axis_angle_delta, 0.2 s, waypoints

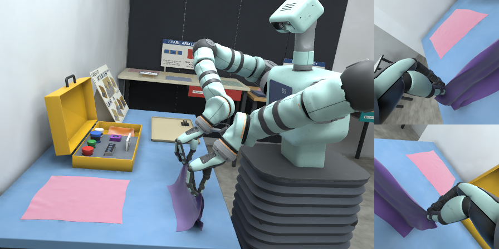R 434 108 104, 0 0 -100, 100 6 0, 0, tips 13 31 105, 18 40 105, 4 40 106. L 424 299 104, 0 0 -100, -100 -6 0, 0, tips 12 -34 105, 17 -44 106, 4 -42 106. Base. Camera 585 1015 488, -15 -95 -28, -99 13 11

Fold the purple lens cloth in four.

right position: 0.6 0.0 1.0; thumb: 0.1 1.8 -0.6; index: -0.2 -0.9 -0.4; middle: 0.0 -0.6 -0.3
left position: 0.7 0.0 1.1; thumb: 0.2 -1.8 -0.7; index: -0.1 1.1 -0.4; middle: 0.0 0.5 -0.3
base: 0.0 0.0 0.0
